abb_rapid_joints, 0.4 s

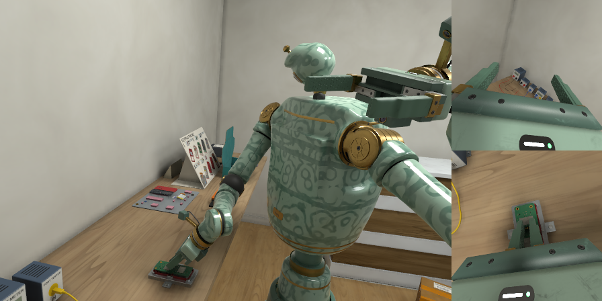R joints 39 -4 -64 75 31 -122 -45, 490 -17 45, 53 -37 -76, -57 -82 0, 12. L joints 9 65 57 127 -132 86 -1, 394 483 594, 100 -3 -7, -2 -99 16, 110. Torso joints 394. Base. Camera 666 784 608, -37 -90 -24, -93 36 6
T_ROB_R: MoveAbsJ [39.3,-4.2,-64.4,75.0,30.9,-121.7,-44.9], vmax, fine, tool0;
T_ROB_R: g_MoveTo 12.3;
T_ROB_L: MoveAbsJ [8.9,65.4,57.5,126.7,-131.6,85.6,-0.5], vmax, fine, tool0;
T_ROB_L: g_MoveTo 110.0;
Set_torso [393.7];
Set_base [0.0,0.0,0.0];

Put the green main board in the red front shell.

T_ROB_R: MoveAbsJ [39.2,-3.8,-64.9,74.8,30.7,-120.5,-45.1], vmax, fine, tool0;
T_ROB_R: g_MoveTo 9.3;
Set_base [0.1,0.1,0.0];
